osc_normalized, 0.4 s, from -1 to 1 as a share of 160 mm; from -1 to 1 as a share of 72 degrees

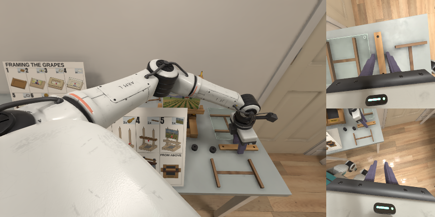R 347 -236 324, 32 14 -94, 39 -92 0, 28. L 601 54 15, 19 -18 -97, -71 -70 0, 41. Base. Head 46 43. Camera 128 59 557, 51 52 -68, 72 -70 0

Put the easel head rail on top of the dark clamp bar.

[0.000, 0.000, 0.000, 0.000, 0.000, 0.000, 0.57, -0.001, 0.000, 0.029, 0.000, 0.000, 0.000, 1.00, 0.000, 0.000, 0.000, 0.000, 0.000]
